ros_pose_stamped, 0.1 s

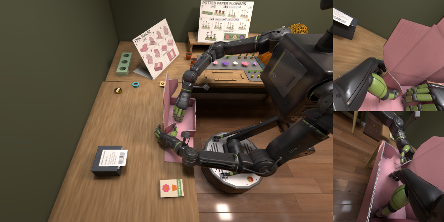R 499 -40 794, 2 2 -100, 37 93 2, 96, tips 17 -13 122, 21 106 124, 2 112 124, -12 107 122, -27 102 103. L 597 81 825, -4 -94 -34, -100 2 6, 67, tips 19 -7 124, 21 -89 125, 4 -89 125, -13 -90 122, -27 -90 109. Base. Camera 619 548 1533, -2 -63 -77, -100 0 2
right_pose: {position: {x: 0.4990, y: -0.0404, z: 0.7940}, orientation: {x: 0.188, y: 0.982, z: 0.010, w: 0.006}}
right_gripper: {position: 0.0960}
right_thumb: {thumb_x: 0.0170, thumb_y: -0.0127, thumb_z: 0.1223}
right_index: {index_x: 0.0212, index_y: 0.1059, index_z: 0.1241}
right_middle: {middle_x: 0.0022, middle_y: 0.1116, middle_z: 0.1241}
right_ring: {ring_x: -0.0124, ring_y: 0.1066, ring_z: 0.1217}
right_little: {little_x: -0.0273, little_y: 0.1020, little_z: 0.1035}
left_pose: {position: {x: 0.5975, y: 0.0815, z: 0.8250}, orientation: {x: 0.586, y: -0.573, z: 0.383, w: 0.427}}
left_gripper: {position: 0.0668}
left_thumb: {thumb_x: 0.0187, thumb_y: -0.0075, thumb_z: 0.1244}
left_index: {index_x: 0.0206, index_y: -0.0891, index_z: 0.1253}
left_middle: {middle_x: 0.0038, middle_y: -0.0893, middle_z: 0.1253}
left_ring: {ring_x: -0.0127, ring_y: -0.0900, ring_z: 0.1216}
left_little: {little_x: -0.0275, little_y: -0.0900, little_z: 0.1089}
base: {forward: 0.0000, left: 0.0000, turn_left: 0.000}

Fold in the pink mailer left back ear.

right_pose: {position: {x: 0.4943, y: -0.0432, z: 0.7813}, orientation: {x: 0.182, y: 0.983, z: -0.003, w: -0.002}}
right_gripper: {position: 0.0915}
right_thumb: {thumb_x: 0.0138, thumb_y: -0.0077, thumb_z: 0.1233}
right_index: {index_x: 0.0211, index_y: 0.1060, index_z: 0.1244}
right_middle: {middle_x: 0.0072, middle_y: 0.1006, middle_z: 0.1271}
right_ring: {ring_x: -0.0123, ring_y: 0.1072, ring_z: 0.1219}
right_little: {little_x: -0.0278, little_y: 0.1046, little_z: 0.1017}
left_pose: {position: {x: 0.5998, y: 0.0806, z: 0.8250}, orientation: {x: 0.584, y: -0.568, z: 0.389, w: 0.431}}
left_gripper: {position: 0.0716}
left_thumb: {thumb_x: 0.0177, thumb_y: -0.0044, thumb_z: 0.1254}
left_index: {index_x: 0.0206, index_y: -0.0941, index_z: 0.1253}
left_middle: {middle_x: 0.0038, middle_y: -0.0943, middle_z: 0.1253}
left_ring: {ring_x: -0.0127, ring_y: -0.0940, ring_z: 0.1216}
left_little: {little_x: -0.0275, little_y: -0.0950, little_z: 0.1069}
base: {forward: -0.0001, left: 0.0002, turn_left: 0.000}
